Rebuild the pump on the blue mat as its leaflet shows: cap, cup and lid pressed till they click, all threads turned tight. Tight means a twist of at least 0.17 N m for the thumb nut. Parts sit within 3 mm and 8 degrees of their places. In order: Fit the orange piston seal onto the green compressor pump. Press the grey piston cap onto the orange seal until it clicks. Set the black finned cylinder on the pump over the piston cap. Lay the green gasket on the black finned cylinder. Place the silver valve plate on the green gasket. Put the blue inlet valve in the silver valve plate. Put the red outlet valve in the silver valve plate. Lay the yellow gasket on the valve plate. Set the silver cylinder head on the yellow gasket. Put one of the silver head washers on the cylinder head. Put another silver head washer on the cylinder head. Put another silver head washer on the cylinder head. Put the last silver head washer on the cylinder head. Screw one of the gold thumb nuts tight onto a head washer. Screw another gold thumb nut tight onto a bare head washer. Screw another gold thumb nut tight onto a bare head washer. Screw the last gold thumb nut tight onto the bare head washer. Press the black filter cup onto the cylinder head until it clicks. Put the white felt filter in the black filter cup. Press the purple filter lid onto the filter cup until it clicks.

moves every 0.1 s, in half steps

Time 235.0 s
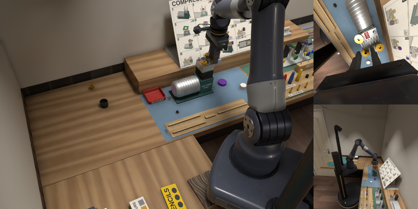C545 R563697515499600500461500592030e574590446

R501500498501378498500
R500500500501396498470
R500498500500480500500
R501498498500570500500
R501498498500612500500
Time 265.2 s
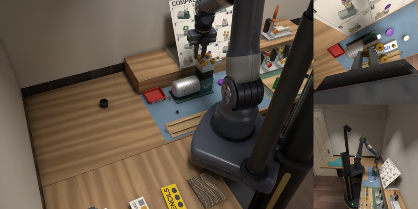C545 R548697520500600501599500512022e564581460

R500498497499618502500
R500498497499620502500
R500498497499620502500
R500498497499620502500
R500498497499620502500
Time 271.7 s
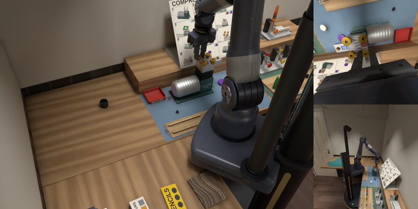C545 R548698520500600500412500453022e564581460

hold
hold
R500498500500450500510
R500498500500400500508
R501498498500380500500
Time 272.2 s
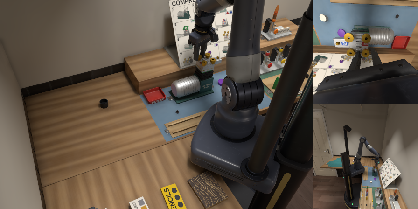C545 R548697520500600500433500426031e564581460

R501498498500380500500
R500500500500380500500
R500500500501380498500
R500500500501378498500
R500500500500380500500
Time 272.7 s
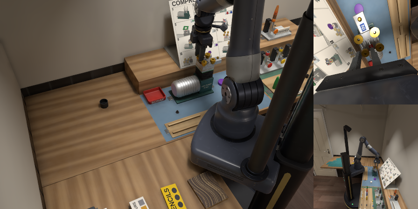C545 R548697520501600500538500407030e564581460

R500500500500380500500
R500498500500382500500
R501498498500380500500
R500500500500380500500
R500500500500380500500
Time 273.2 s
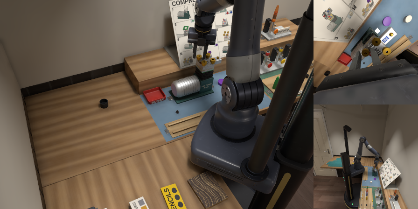C545 R548697520500600500599500483030e564581460

R500500500500378500500
R501500498501380498500
R500500500503382500500
R500498500500380500500
R501498498500380500500
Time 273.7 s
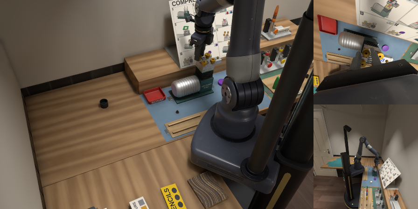C545 R548697520500600500558500581030e564581460

R500500500500380500500
R500500500501380498500
R500500500501380498500
R501500498500380500500
R500500500500380500500
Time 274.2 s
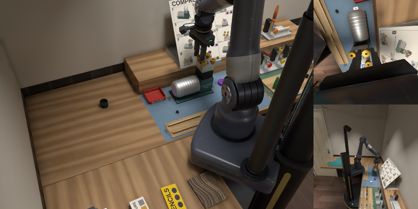C545 R548697520500600500441500581030e564581460

R500500500502398501470
R500498500500478500500
R501498498500568500500
R500500500500612500500
R500500500500620500500
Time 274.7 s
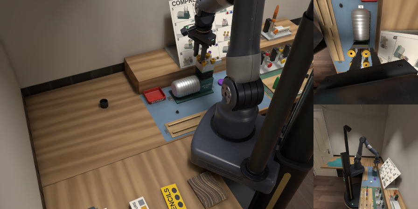C545 R548697520500600500437500578028e564581460

R500500500500618500500
R501500498499620502500
R501500498499620502500
R501500498499620502500
R503500497497620500500
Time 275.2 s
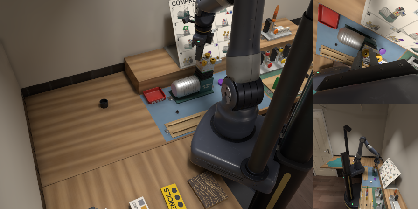C545 R548697520500600501552499586022e564581460

R503500497497622500500
R501500496499622502500
R501500496499620502500
R501500496499620502500
R501500496497622503500
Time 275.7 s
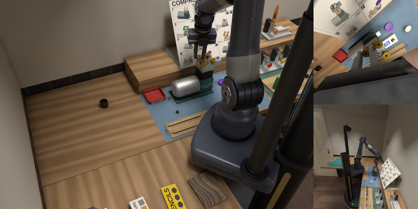C545 R548697521501600501600500490022e564581460

R500500497497620503500
R500498497499622502500
R500498497499620502500
R500498497499620502500
R500498497499622502500
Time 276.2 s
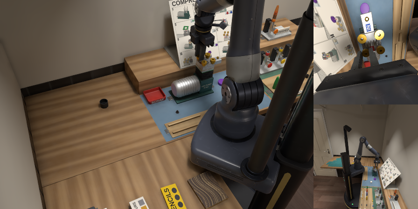C545 R548697520500600500545500411022e564581460

R500498497499622502500
R500498497499620502500
R500498497499620502500
R498498499499622502500
R498498499499612502500
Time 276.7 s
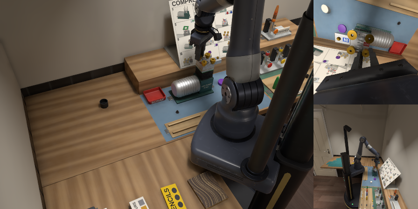C545 R548697520500600500430500429022e564581460

R498498499499570502500
hold
R500498500500504500500
hold
hold
R500498500500500500510
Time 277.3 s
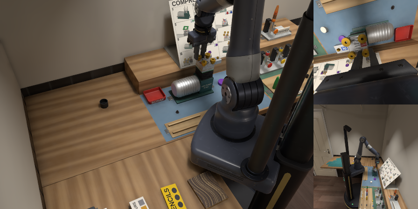C545 R548697520500600500411500454022e564581460

R500498500500500500508
hold
hold
R501500498500492500500
R501500498500450500500
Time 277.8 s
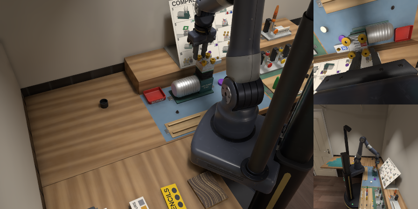C545 R548697520500600500412500453030e564581460

R500500500500406500500
R500500500500386500500
R500500500500378500500
R501500498500380500500
R500498500500380500500
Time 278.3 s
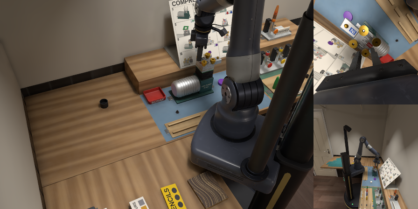C545 R548697520500600500494500400030e564581460

R500498500500380500500
R500500500503380500500
R500500500503380500500
R501500498500380500500
R500500500500380500500
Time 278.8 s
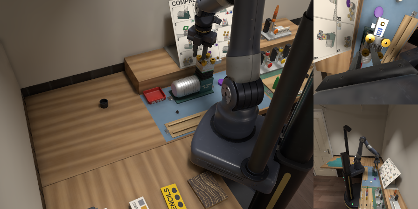C545 R548697520500600501581501442030e564581460

R500500500500380500500
R500498500501378498500
R501498498501378498500
R501500498501380498500
R500500500500380500500
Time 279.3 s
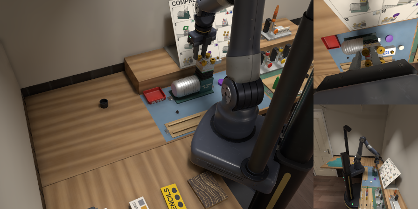C545 R548697520500600500582500558030e564581460

R500500500500380500500
R500500500501382498500
R500500500501380498500
R500500500500380500500
R501500498500380500500
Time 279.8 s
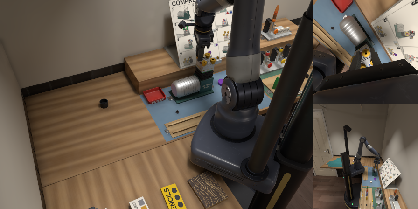C545 R548697520500600500483500599030e564581460

R501498498500380500500
R500498500501380498500
R500500500503380500500
R500500500502378501500
R500500500500388500470
